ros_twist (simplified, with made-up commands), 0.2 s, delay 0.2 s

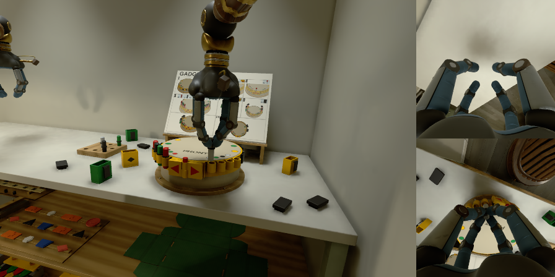R 406 -467 160, -1 1 -100, 41 91 0, 10, tips 0 -14 178, 16 0 178, 0 16 179, -14 0 178. L 640 518 216, 0 0 -100, 0 -100 0, 50, tips 0 35 179, 34 0 178, 0 -35 179, -35 0 179. Base. Camera -138 -578 303, 95 21 -25, 23 -97 4

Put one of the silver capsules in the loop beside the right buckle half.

right_twist: {linear: {x: 0.003, y: -0.001, z: -0.041}, angular: {x: 0.05, y: 0.05, z: 0.00}}
right_gripper: {position: 0.000}
right_thumb: {thumb_x: 0.000, thumb_y: 0.000, thumb_z: 0.000}
right_index: {index_x: 0.000, index_y: 0.000, index_z: 0.000}
right_middle: {middle_x: 0.000, middle_y: 0.000, middle_z: 0.000}
right_ring: {ring_x: 0.000, ring_y: 0.000, ring_z: 0.000}
left_twist: {linear: {x: 0.000, y: 0.000, z: 0.000}, angular: {x: 0.00, y: 0.00, z: 0.00}}
left_gripper: {position: 0.050}
left_thumb: {thumb_x: 0.000, thumb_y: 0.000, thumb_z: 0.000}
left_index: {index_x: 0.000, index_y: 0.000, index_z: 0.000}
left_middle: {middle_x: 0.000, middle_y: 0.000, middle_z: 0.000}
left_ring: {ring_x: 0.000, ring_y: 0.000, ring_z: 0.000}
cmd_vel: {linear: {x: 0.000, y: 0.000}, angular: {z: 0.00}}
